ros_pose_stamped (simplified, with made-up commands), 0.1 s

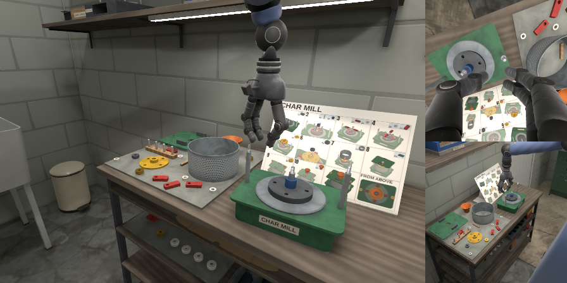R 873 -372 213, 2 0 -100, 13 99 0, 31, tips 0 -27 176, 15 26 178, -15 26 178. Base. Camera 351 -758 433, 61 71 -35, 76 -65 1
pose: {position: {x: 0.8727, y: -0.3718, z: 0.2126}, orientation: {x: 0.066, y: 0.998, z: -0.001, w: 0.008}}
gripper: {position: 0.0307}
thumb: {thumb_x: 0.0000, thumb_y: -0.0274, thumb_z: 0.1763}
index: {index_x: 0.0152, index_y: 0.0260, index_z: 0.1775}
middle: {middle_x: -0.0152, middle_y: 0.0257, middle_z: 0.1777}
base: {forward: 0.0000, left: 0.0000, turn_left: 0.000}

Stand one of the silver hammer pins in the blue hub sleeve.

pose: {position: {x: 0.8679, y: -0.3113, z: 0.2117}, orientation: {x: 0.103, y: 0.995, z: 0.002, w: 0.006}}
gripper: {position: 0.0305}
thumb: {thumb_x: 0.0000, thumb_y: -0.0274, thumb_z: 0.1762}
index: {index_x: 0.0152, index_y: 0.0257, index_z: 0.1774}
middle: {middle_x: -0.0152, middle_y: 0.0258, middle_z: 0.1777}
